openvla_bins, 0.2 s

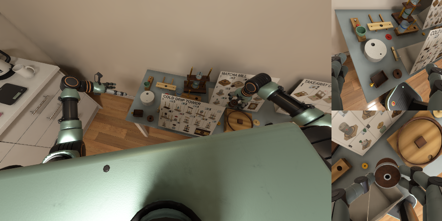R 443 -53 713, 15 29 95, 63 71 -32, 37, tips 0 -27 145, 12 27 147, -12 26 147. L -299 -132 700, 65 -5 76, 69 45 -56, 126, tips 0 75 145, 12 -74 147, -12 -74 147. Base. Camera 890, 0 -43 -90

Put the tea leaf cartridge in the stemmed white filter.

128 129 128 128 128 128 45 128 128 128 128 128 128 128 128 128 128 129 127 128 128 128 255 128 128 128 128 128 128 128 128 128 169 136 147
